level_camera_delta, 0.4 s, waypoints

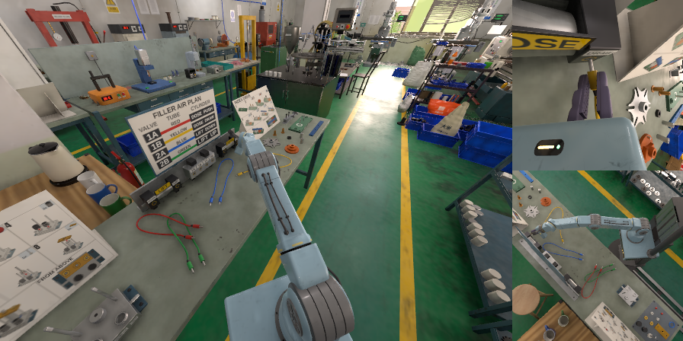R -95 581 928, -24 56 80, 40 -69 60, 12. Camera 643, 0 66 75, 100 0 0

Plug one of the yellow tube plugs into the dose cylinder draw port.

R490500508500500500488
